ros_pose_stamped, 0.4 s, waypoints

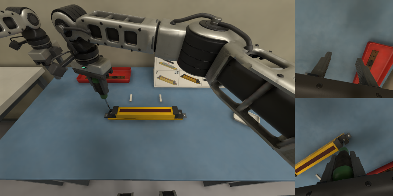R 422 153 175, 0 0 -100, 38 92 0, 29. L 570 377 151, 1 0 -100, 100 -5 1, 57. Base. Head -2 49. Camera 119 -3 465, 66 -3 -75, -4 -100 0
right_pose: {position: {x: 0.4222, y: 0.1529, z: 0.1755}, orientation: {x: -0.196, y: -0.981, z: 0.000, w: 0.002}}
right_gripper: {position: 0.0288}
left_pose: {position: {x: 0.5704, y: 0.3773, z: 0.1509}, orientation: {x: 0.723, y: 0.691, z: 0.001, w: 0.003}}
left_gripper: {position: 0.0566}
base: {forward: 0.0000, left: 0.0000, turn_left: 0.000}
head: {pan: -0.042, tilt: 0.850}

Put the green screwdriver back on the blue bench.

right_pose: {position: {x: 0.4204, y: 0.1435, z: 0.2149}, orientation: {x: -0.097, y: -0.995, z: -0.024, w: 0.002}}
right_gripper: {position: 0.0192}
left_pose: {position: {x: 0.5699, y: 0.3771, z: 0.1515}, orientation: {x: 0.726, y: 0.688, z: 0.002, w: 0.001}}
base: {forward: 0.0003, left: -0.0001, turn_left: 0.000}
